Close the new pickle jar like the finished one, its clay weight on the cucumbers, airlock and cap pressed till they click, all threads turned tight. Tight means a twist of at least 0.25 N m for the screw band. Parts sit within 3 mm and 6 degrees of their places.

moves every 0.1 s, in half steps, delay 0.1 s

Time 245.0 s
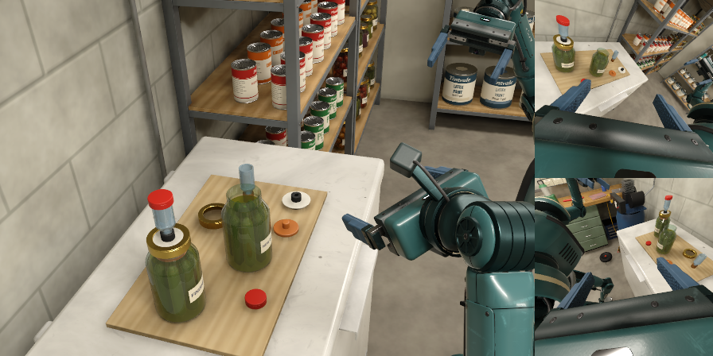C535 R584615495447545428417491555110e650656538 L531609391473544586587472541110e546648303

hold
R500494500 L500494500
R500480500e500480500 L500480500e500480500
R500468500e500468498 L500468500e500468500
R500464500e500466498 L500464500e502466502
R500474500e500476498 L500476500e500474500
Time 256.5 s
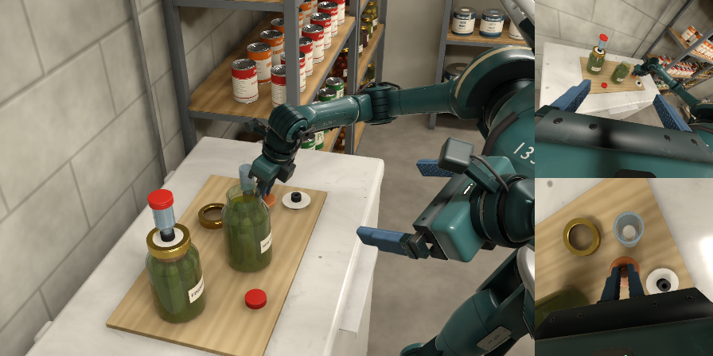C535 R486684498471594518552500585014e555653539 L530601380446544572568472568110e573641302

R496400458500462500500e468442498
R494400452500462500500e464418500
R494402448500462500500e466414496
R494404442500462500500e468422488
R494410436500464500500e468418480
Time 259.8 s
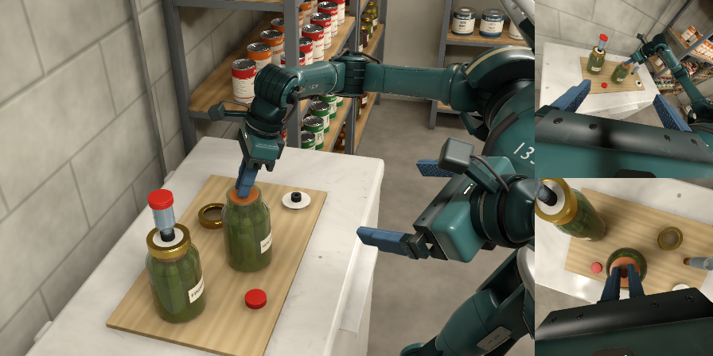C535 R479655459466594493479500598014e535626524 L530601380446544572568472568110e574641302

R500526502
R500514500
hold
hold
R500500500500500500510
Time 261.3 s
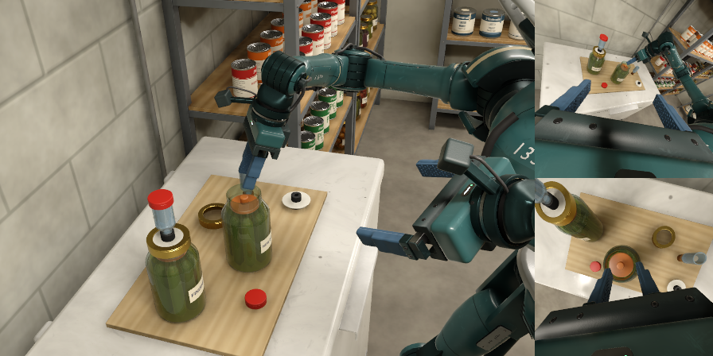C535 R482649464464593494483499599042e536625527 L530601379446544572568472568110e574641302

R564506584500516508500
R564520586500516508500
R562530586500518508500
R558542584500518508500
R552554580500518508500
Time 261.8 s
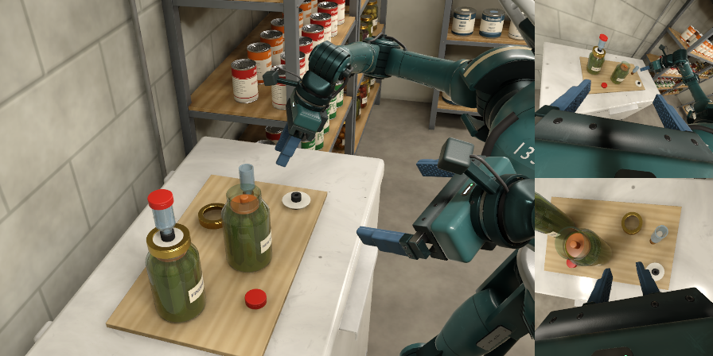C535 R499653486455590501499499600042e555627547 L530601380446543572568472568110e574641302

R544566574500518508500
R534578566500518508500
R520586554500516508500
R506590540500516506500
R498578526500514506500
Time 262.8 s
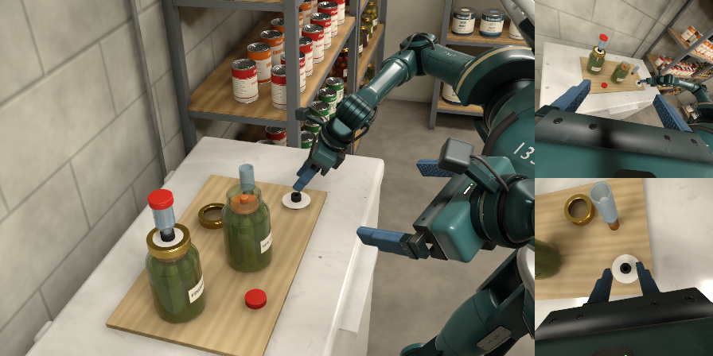C535 R507683506448584511521500598042e582632560 L530601380446544572568472568110e574641302

hold
hold
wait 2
R496510500
R492522502
R490536502
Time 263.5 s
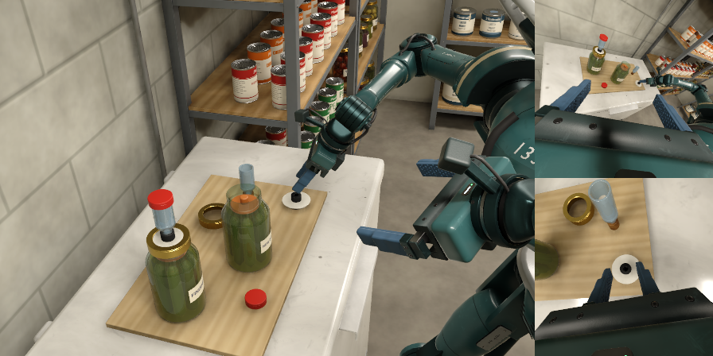C535 R506685506448585511521500598042e581632560 L530601380446544572568472568110e574641302

R490542502
R492536502
R494524502502500502500
R496512500
hold
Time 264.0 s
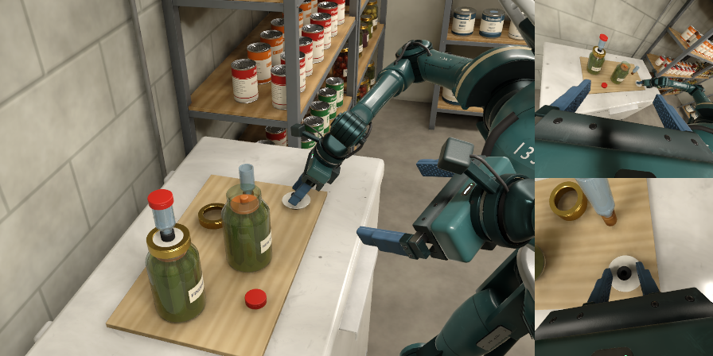C535 R504693507447584511521500598042e580636559 L530601380446544572568472568110e574641302

hold
R502500502500500500460
R502500502500500500460
R500500500500500500460
R500500498500500500467
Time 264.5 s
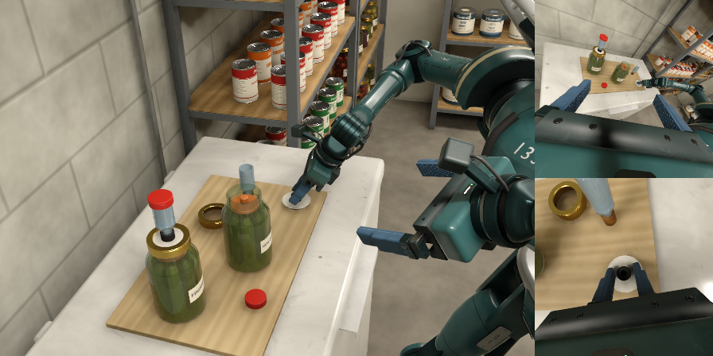C535 R504693507447584512521500598028e580636559 L530601380446544572568472568110e574641302

hold
R500500500
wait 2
R500484500e498486502
R500466500500498500500
R498442496500494500500
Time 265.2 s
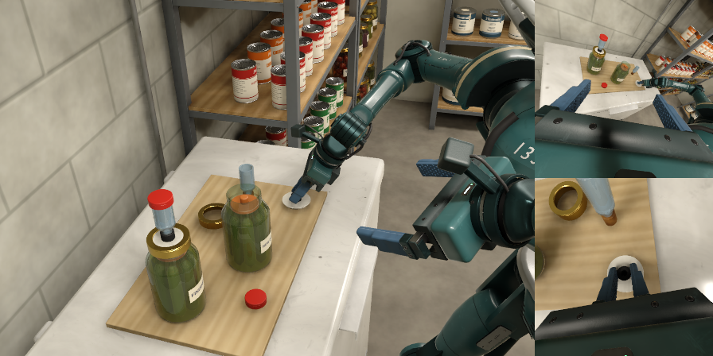C535 R504692507447584512521500598023e580635559 L530601380446544572568472568110e574641302

R496424492500488500500
R494410484500486500500
R490406478498484500500
R484406468500484500500
R480410460500484500500
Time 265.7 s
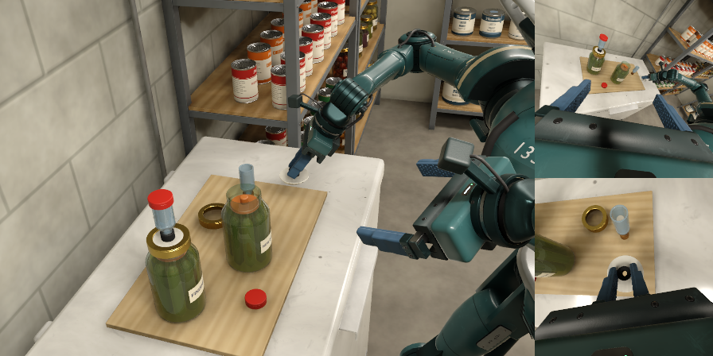C535 R503672504446584506510500599023e579629560 L530601380446544572568472568110e574641302

R474418446500484500500
R470430436500484500500
R464444426500484500500e418488456
R460456418500486500500e416486448
R458472412500486500500e416496438
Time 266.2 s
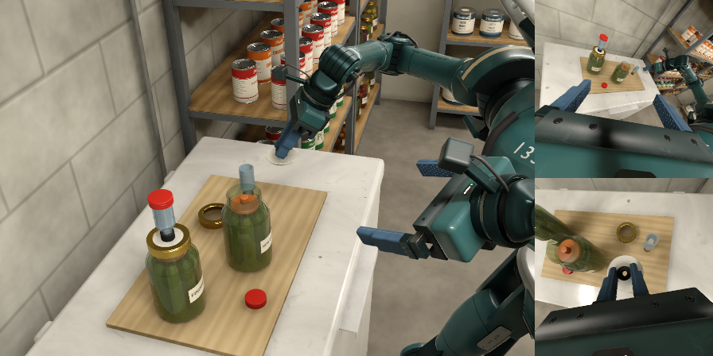C535 R496652489446584498495500600023e562627552 L530601380446544572568472568110e574641302

R456486410500484500500e426502438
R458498416500484502500
R462504426500488502500
R474508448500492502500
R484506468498494500500
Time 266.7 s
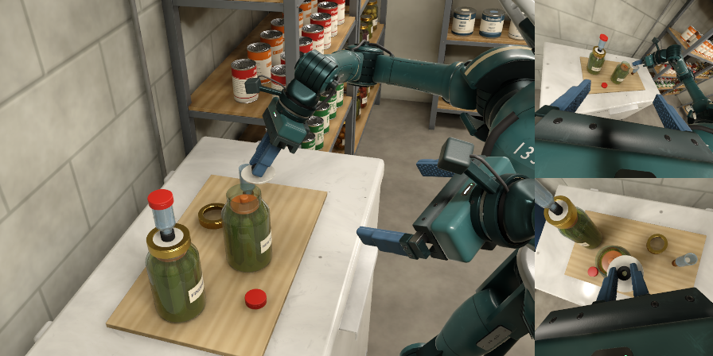C535 R484648466447584491482499598023e543627536 L530601380446544572568472568110e574640302

R492504484498496500500
hold
hold
R500500500
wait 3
R494500496
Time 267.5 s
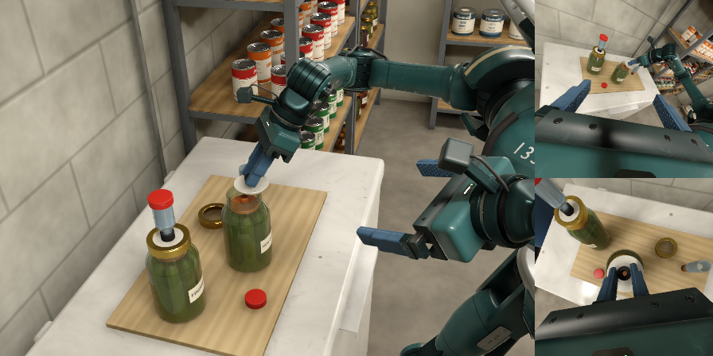C535 R482649462447584489479500598023e540628533 L530601380446544572568472568110e574641302

R488500494
R484502492
R486502492
R490504494
R494504496
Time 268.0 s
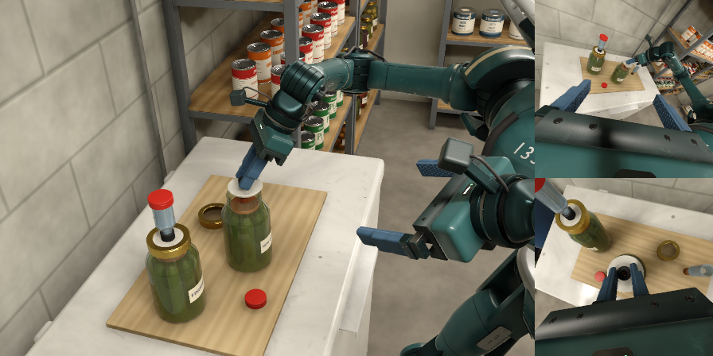C535 R479650460447584489479500598023e539628530 L530601380446544572568472568110e574641302

R496506498
R498508500
R500510500
R500510500
R500512500
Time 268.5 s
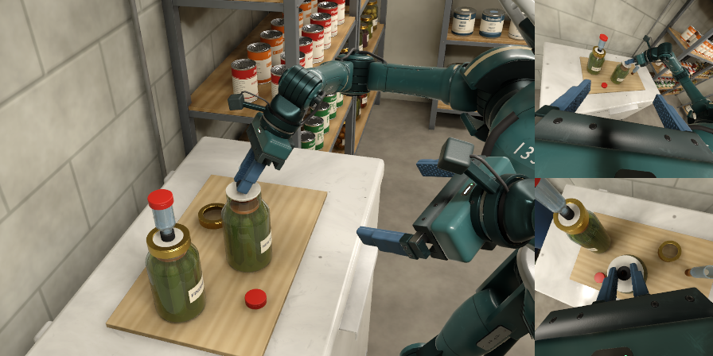C535 R478652460447584489479500598023e539628530 L530601380446544572568472568110e574641302

R500510500
R500506500
hold
hold
R500502500500500500513
hold
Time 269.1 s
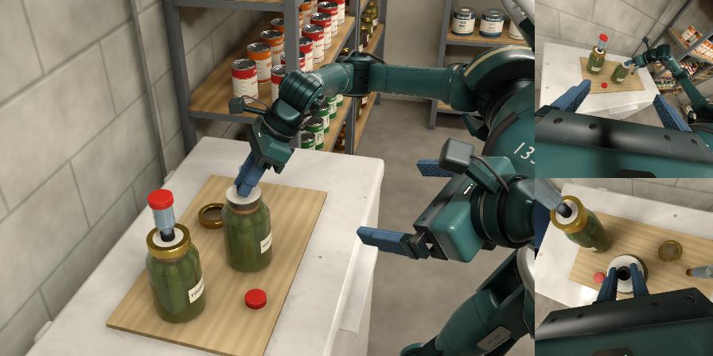C535 R478653460447584489479500598023e539629530 L530601380446544572568472568110e574641302

R500500500
hold
R502490500 L496504506
R504476500 L490514516500502502500
R504464506502496498540 L482528530500502506500
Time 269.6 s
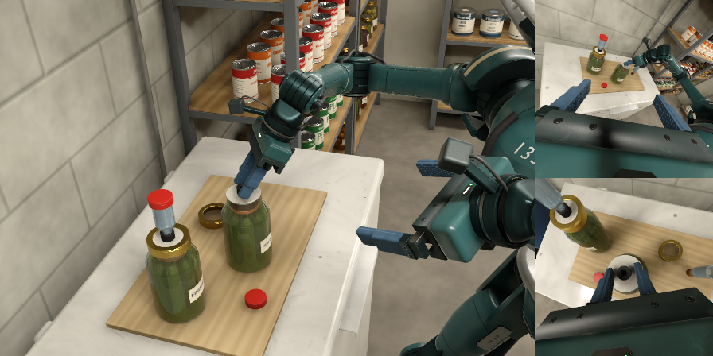C535 R479653460447584489479500598036e539629530 L530602380446544572568472568110e574641302

R500456512506486494540 L472542546500502508500
R490458528508478490540 L464552558500504508500
R476472544510474488540 L460558564500504510500e474544530
R466492558512472488538 L458562568500504512500
R462508560512470488500 L458562568500504512500
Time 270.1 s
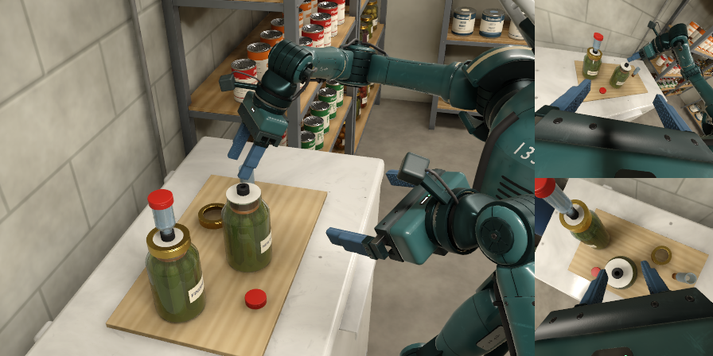C535 R477643465454588487466496594063e539623531 L522613393445540573571477566110e569649307

R462520558512468488500 L458562568502504510500
R464530554512468486500 L458562568502504510500
R466540552512470486500 L456562568500504510500
R468548548512470488500 L456564566500504512500
R472554544514470488500 L456564566500504512500
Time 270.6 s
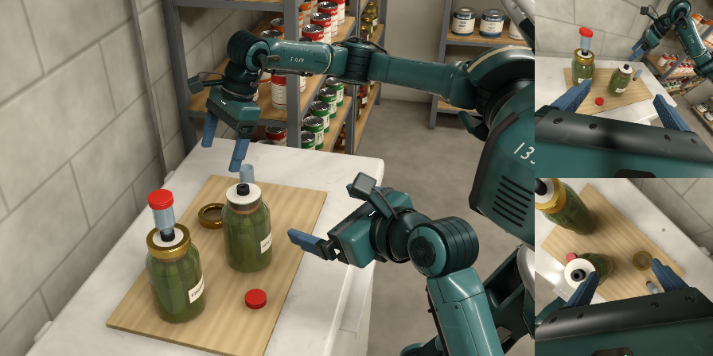C535 R467649480470594486440493579092e539623531 L511630411444534576576484563110e563662319

R476558538514470488500 L458564566500504510500
R480564532512470488500 L458564566500504510500
R482568530512470488500 L456566566500504510500
R486570524514470488500 L456566566500504510500
R490570518514470488500 L458568564500504510500
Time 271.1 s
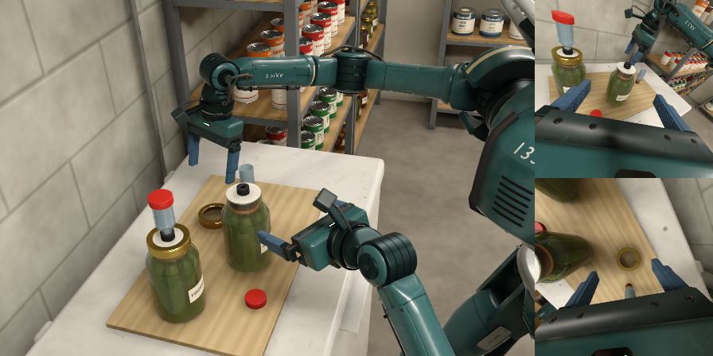C535 R461666490486599490419494558092e536626526 L499647430445528578580492560110e561674333

R494570514512470488500 L460566560500504510500
R498566512510472488500 L462562556500504510500
R500552508510478492500 L468552544500502508500
R500536504506486494500 L480536528500500506500
R500520500504492496500 L490520514
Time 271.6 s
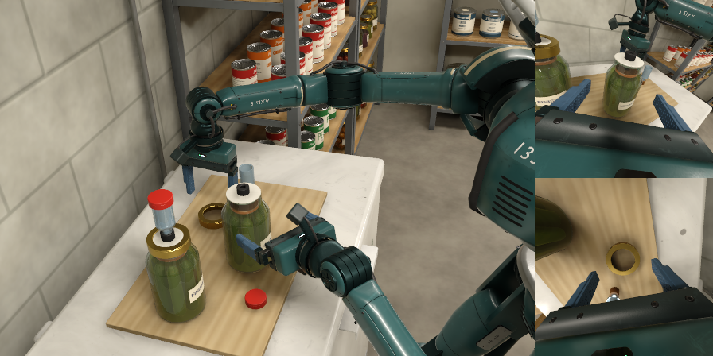C535 R459683494498600499406499535092e532630518 L490663445445524580583499556110e560681345

R500508500 L494510506
R500502500 L496504502500500500500
hold
L500500500
hold
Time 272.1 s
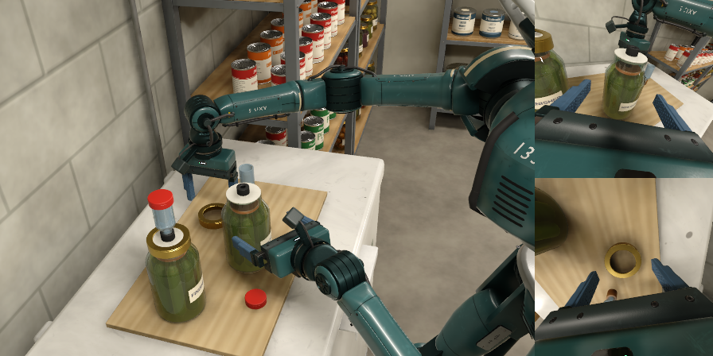C535 R459686494500600500405500532092e531631516 L488666447445522580583500556110e560681347

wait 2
R500512500 L494508508
R500526498 L488516520
R502540498 L482522532
R502544498 L478528540
R500538500 L476530540
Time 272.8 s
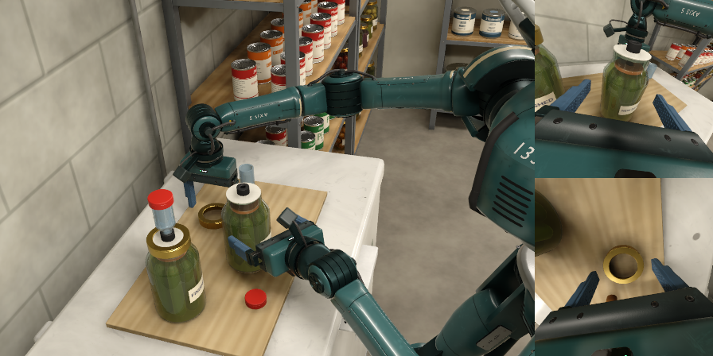C535 R460692494500600500405500532092e532633516 L485670452445523580583500556110e559682351

R498526500 L476528536500500498500
R500514500 L478526530
L480524528
L484518522
L490512514
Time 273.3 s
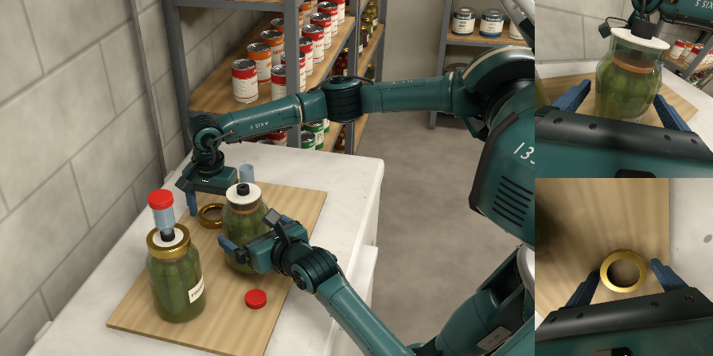C535 R460697494500600500405500532092e532636515 L479677462445523581583499556110e556682360

L496506508
hold
hold
R500500500500498500460 L500500498500500500460
R500500500500498500460 L500500500500500500460
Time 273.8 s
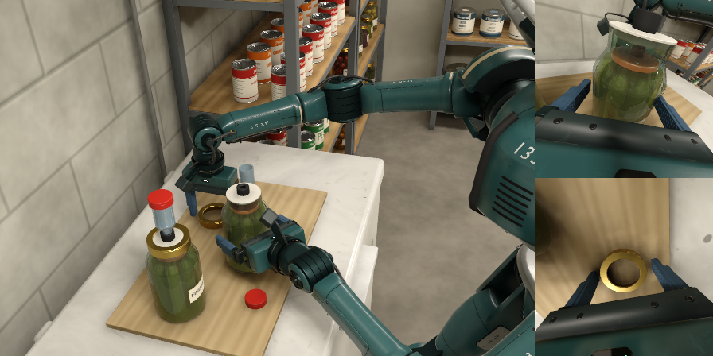C535 R460697494500600500405500532092e532636515 L479678463445523581583499556110e555682362

R500500500500500500460 L500500500500500500460
R500500500500500500460 L500500500500500500460
R500500500500500500460 L500500498500500500460
R500500500500500500490 L500500500500500500490
R500500500500500500490 L500500500500500500490
R500500500500500500490 L500500500500500500490
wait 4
R500486498500498500500
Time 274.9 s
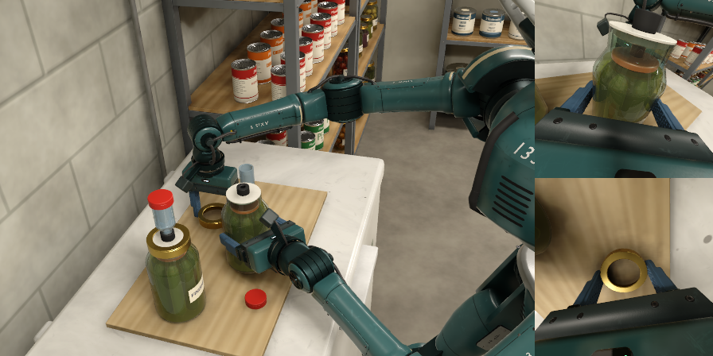C535 R460697494500600500405500531073e532636515 L479678463445523581583499556092e555682362

R500470498500492500500
R502454494500482500500
R506444492500472500500
R508436488500466500500
R512434484500462500500
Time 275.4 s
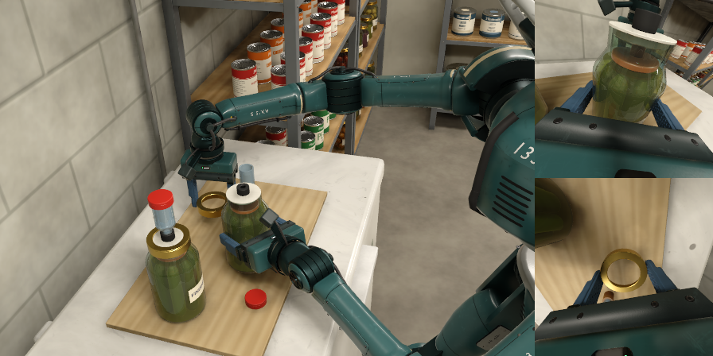C535 R460686492500600500401500516073e532632516 L479678463445523581583499556092e555682362

R512432480500462500500
R512432480500462500500
R514436478500462498500
R514436474500462498500
R516438472500464500500
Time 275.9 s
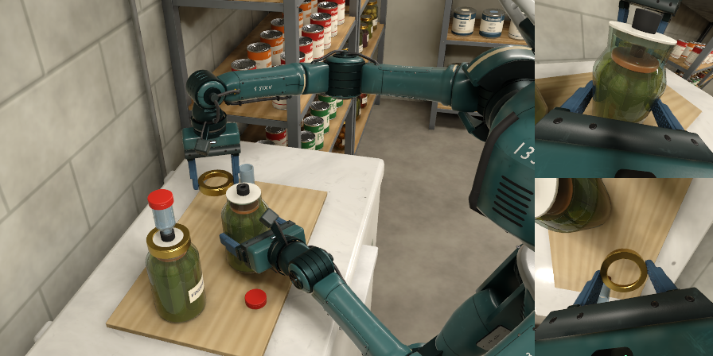C535 R464668487500600500402500480073e532624518 L479678463445523581583499556092e555682362

R518438470500464500500
R520440468500462500500
R520444462500462500500
R524450458500462498500
R528454454500462498500e500462490
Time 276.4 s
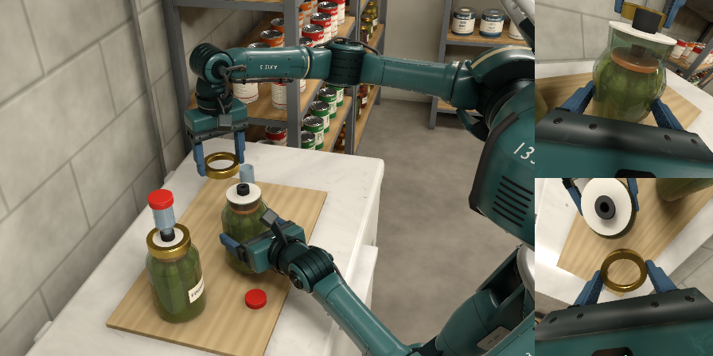C535 R469652478499600500415499447073e531617517 L479678463445523581583499556092e555682362

R530466448500464500500e502456494
R532478446500464500500e500466490
R532496446500464500500
R530510450500468500500
R520512464500478500500
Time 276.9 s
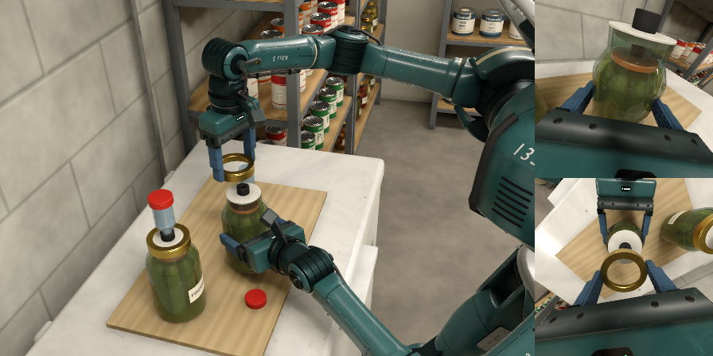C535 R477646464500600500438500422073e531609514 L479678463445523581583499556092e555682362

R512510478500486500500
R506506490
R502504496500496500500
hold
hold
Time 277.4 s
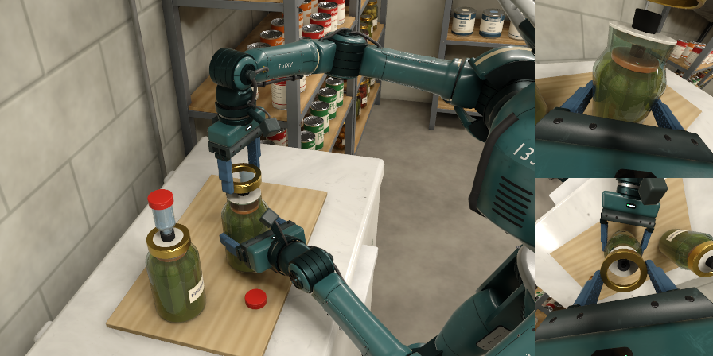C535 R480648460499600500446500416073e530610513 L479678463445523581583499556092e555682362

R500500500
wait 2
R502506500
R502512498
R502522500
R500530500
R500528500
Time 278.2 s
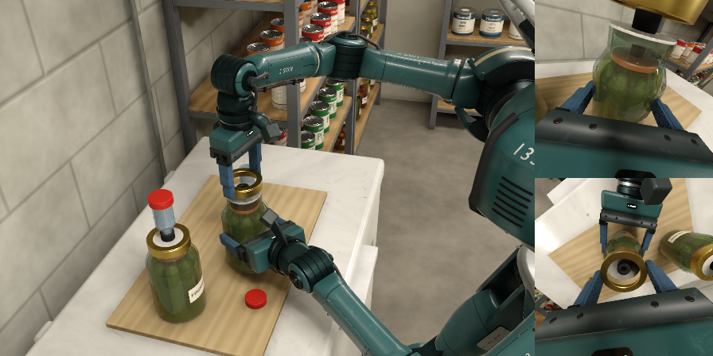C535 R480652460500600500446500416073e530612514 L479678463445523581583499556092e555682362

R500518500
R500514500
R500512500500504500500
R500508500500526500500
R500504500498554500500
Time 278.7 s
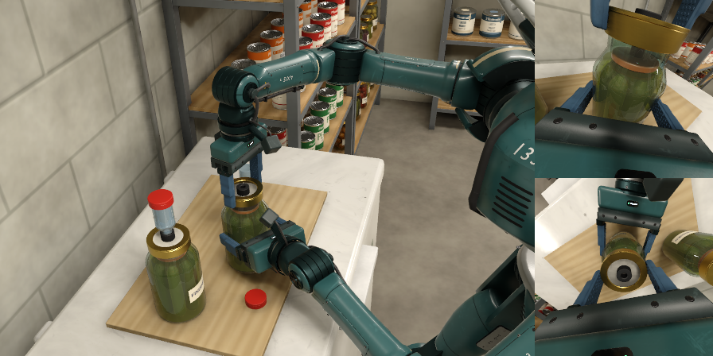C535 R480656460500600500443500418073e530614514 L479678463445523581583499556092e555682362

R500504500498580500500
R500504500498598500500
R500504500498606500500
R500504500498606500500
R500504500498606500500
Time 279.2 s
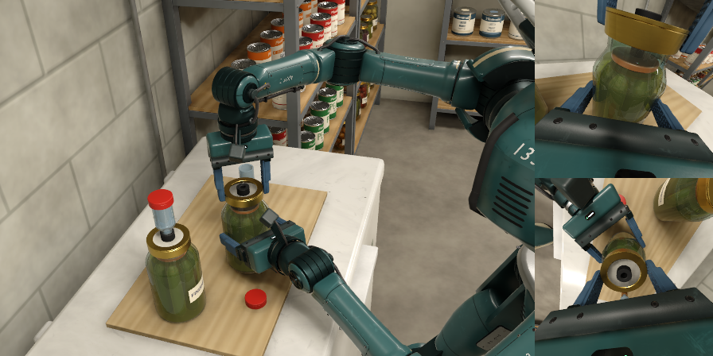C535 R480656460500600500401500485073e530614514 L479678463445523581583499556092e555682362

R500504500498608500500
R500504500498608500500
R500504500498608500500
R500504500498608498500
R500504500498606498500
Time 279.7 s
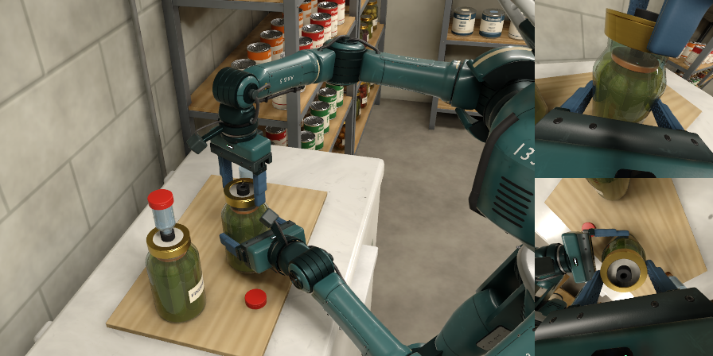C535 R480657460499600500433499574073e530614515 L479678463445523581583499556092e555682362

R500504500498606498500
R500504500498608498500
R500504500498608498500
R500504500496608500500
R498504500496608500500
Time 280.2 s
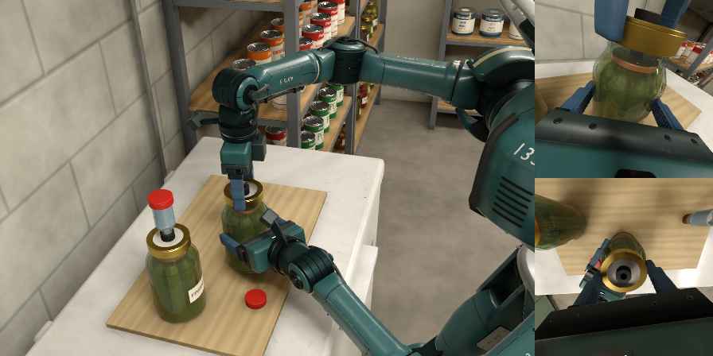C535 R480657460500600501524499597073e530614514 L479678463445523581583499556092e555682362

R498504500496608500500
R498504498496608500500
R498504500496604502500
R498504500498590502500
R498504500498570502500
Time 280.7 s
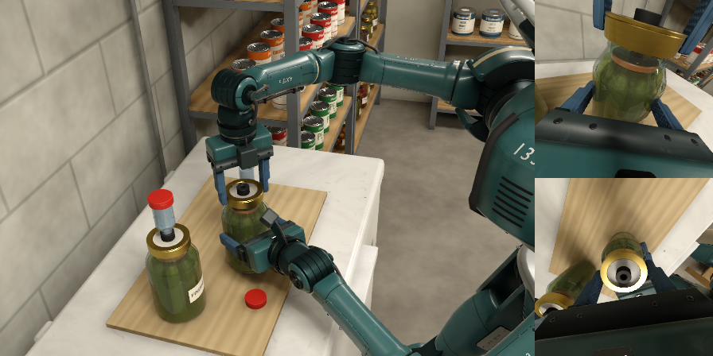C535 R480657460501600501593499536073e530614514 L479678463445523581583499556092e555682362

R498504500498540502500
hold
hold
R498504500500502502514
hold
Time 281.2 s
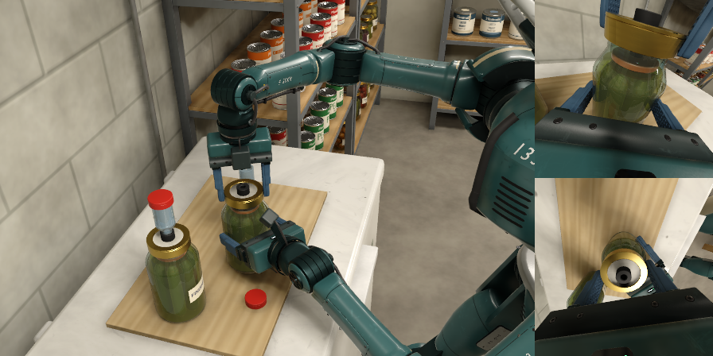C535 R480657460501600500599499512073e530614514 L479678463445523581583499556092e555682362

hold
R500500500498500502500
R500498500498496502500
R500500500500474500500
R500500500500448500500
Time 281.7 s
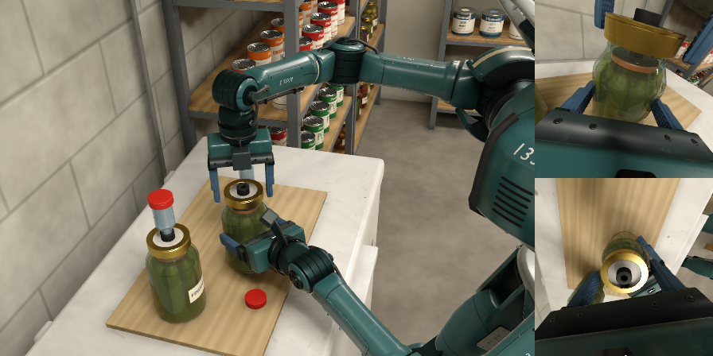C535 R480658460500600500599500515087e530615515 L479678463445523581583499556092e555682362

R500500500500422500500
R500500500502404500500
R500500500502396502500
R500500498500396502500
R500500500500396500500
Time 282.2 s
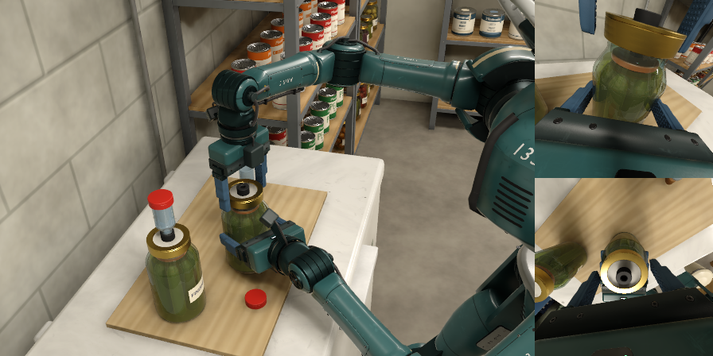C535 R480658460500600500558500581087e530615514 L479678463445523581583499556092e555682362

R500500500502396500500
R500500500500396500500
R500500500500396500500
R500500500500396502500
R500500500500394502500
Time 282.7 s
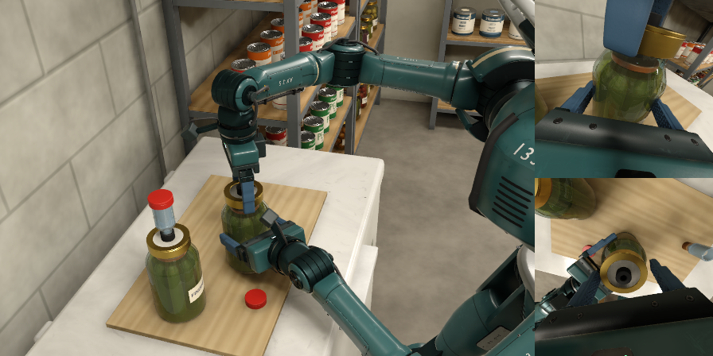C535 R480658460500600500466500594087e530615514 L479678463445523581583499556092e555682362

R500500500502396500500
R500500500502396500500
R500500500500396500500
R500500500500396500500e500494500
R500500500500396500500
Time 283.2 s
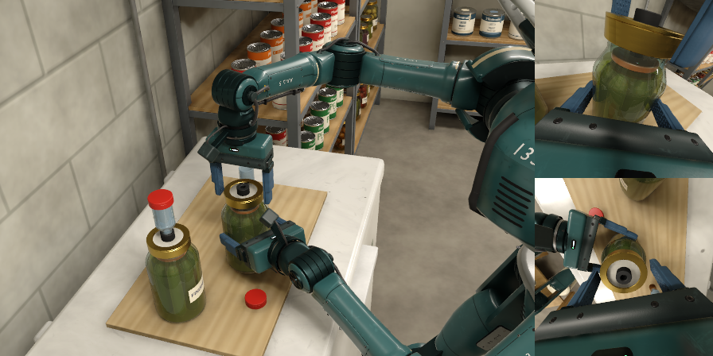C535 R480658460500600500403500525087e530616514 L479678463445523581583499556092e555682362

R500500500500394502500
R500500500500394502500
R500500500502396500500
R500500500502396500500
R500500500500398500500
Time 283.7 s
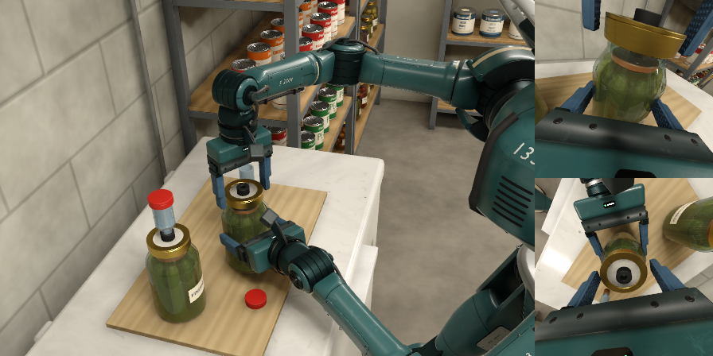C535 R480658460500600500425500434087e530615515 L479678463445523581583499556092e555682362

R500500500500414500500
R500500500500434500500
R500500500500462500500
R500500500500486500500
hold
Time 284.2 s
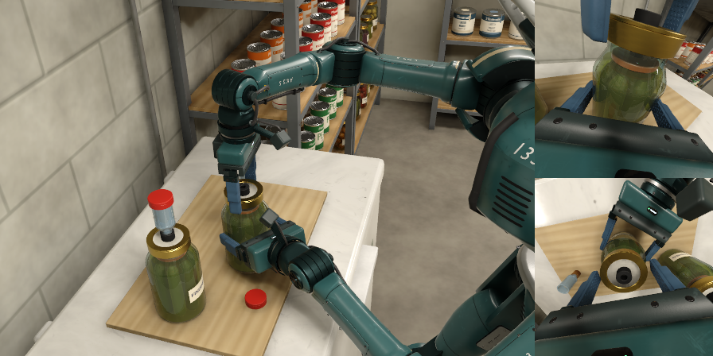C535 R480658460500600500476500403087e530615515 L479678463445523581583499556092e555682362

R500500500500500500460
R500500500500500500460
R500500500500500500460
R500500500500500500460
R500500500500506500490
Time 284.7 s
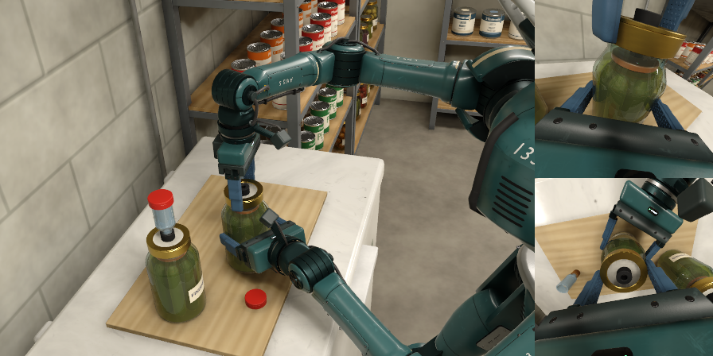C535 R480658460500600500476500403073e530615515 L479678463445523581583499556092e555682362

R500500500500528500490
R500500500500552500490
R500502500500578500500
R500502500500596500500
R500502500500604500500
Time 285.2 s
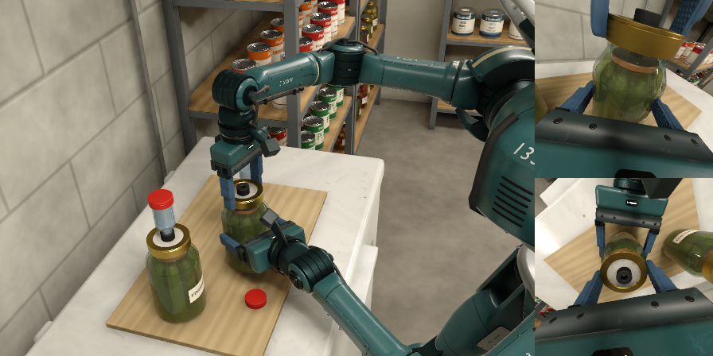C535 R480658460500600500436500423073e530615515 L479678463445523581583499556092e555682362

R500502500500606500500
R500502500498606500500
R500502500498608500500
R500502498498606500500
R500502498498606500500
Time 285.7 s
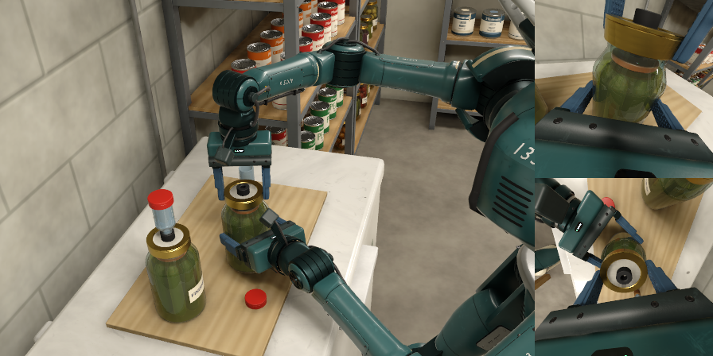C535 R480658460500600501401500511073e530616515 L479678463445523581583499556092e555682362

R498502498498606500500
R498502500498606500500
R498502500498606500500e504494506
R498502500496608500500
R498502500496606500500
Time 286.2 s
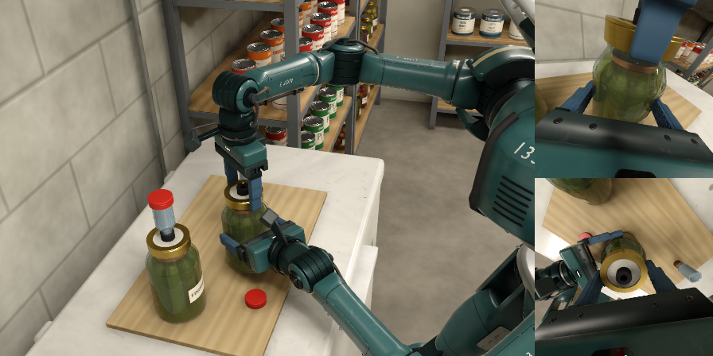C535 R480658460500600501454499589073e530615514 L479678463445523581583499556092e555682362

R498502500498606500500
R498502498498606500500
R498502500496608502500
R498502500496606502500
R498502500496604502500
